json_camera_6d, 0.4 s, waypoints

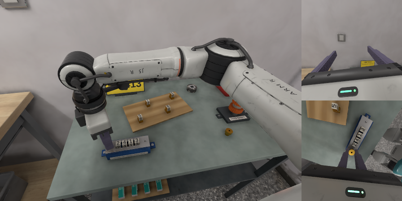R -140 135 429, 0 75 67, 45 59 -67, 23. L -386 -146 154, -2 -61 79, 97 -19 -12, 128. Base. Head -20 41. Camera 454, 0 -75 -66
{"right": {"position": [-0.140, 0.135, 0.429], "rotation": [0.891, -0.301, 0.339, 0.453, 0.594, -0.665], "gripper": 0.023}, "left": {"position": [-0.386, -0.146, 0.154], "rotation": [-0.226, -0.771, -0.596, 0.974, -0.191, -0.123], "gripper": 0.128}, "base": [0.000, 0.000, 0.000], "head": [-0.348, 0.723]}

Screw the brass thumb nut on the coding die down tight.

{"right": {"position": [-0.140, 0.136, 0.429], "rotation": [0.907, -0.279, 0.315, 0.421, 0.604, -0.677], "gripper": 0.033}, "left": {"position": [-0.386, -0.146, 0.153], "rotation": [-0.226, -0.770, -0.596, 0.974, -0.191, -0.123], "gripper": 0.128}, "base": [0.000, 0.000, 0.000], "head": [-0.347, 0.723]}
